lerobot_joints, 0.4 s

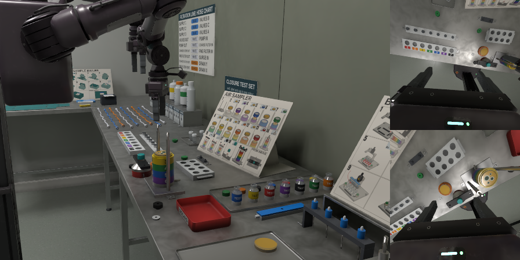R joints 112 11 -109 101 -71 17 32, 429 6 223, 1 0 -100, -53 -85 -1, 90. L joints -22 138 34 113 -72 40 144, 434 272 366, 0 0 -100, 0 -100 0, 110. Torso joints 839. Base. Camera 22 -1150 454, 42 88 -23, 90 -43 1
{"right_j1.pos": 112.1, "right_j2.pos": 11.3, "right_j3.pos": -109.3, "right_j4.pos": 101.5, "right_j5.pos": -71.1, "right_j6.pos": 17.4, "right_j7.pos": 31.5, "right_grip.pos": 82, "left_j1.pos": -22.0, "left_j2.pos": 138.0, "left_j3.pos": 34.4, "left_j4.pos": 113.1, "left_j5.pos": -72.1, "left_j6.pos": 40.5, "left_j7.pos": 143.7, "left_grip.pos": 100, "t1.pos": 838.5, "forward.pos": 0.0, "left.pos": 0.0, "turn_left.pos": 0.0}

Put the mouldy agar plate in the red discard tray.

{"right_j1.pos": 114.9, "right_j2.pos": 17.0, "right_j3.pos": -110.4, "right_j4.pos": 107.3, "right_j5.pos": -70.8, "right_j6.pos": 18.5, "right_j7.pos": 48.6, "right_grip.pos": 82, "left_j1.pos": -21.9, "left_j2.pos": 138.0, "left_j3.pos": 34.4, "left_j4.pos": 113.1, "left_j5.pos": -72.2, "left_j6.pos": 40.6, "left_j7.pos": 143.6, "left_grip.pos": 100, "t1.pos": 837.8, "forward.pos": -0.2, "left.pos": 0.0, "turn_left.pos": 0.0}
